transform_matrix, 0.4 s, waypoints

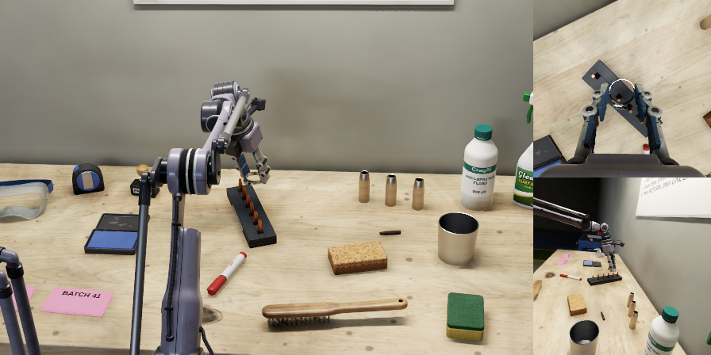R 665 -29 101, 30 -16 -94, -42 -91 1, 40. Camera -910 -271 1045, 85 12 -52, 11 -99 -4
matrix: 0.855 -0.420 0.304 0.665 -0.391 -0.907 -0.155 -0.029 0.341 0.014 -0.940 0.101; gripper: 0.040

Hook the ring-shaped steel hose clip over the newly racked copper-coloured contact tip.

matrix: 0.888 -0.324 0.327 0.710 -0.303 -0.946 -0.116 0.011 0.347 0.003 -0.938 0.084; gripper: 0.030
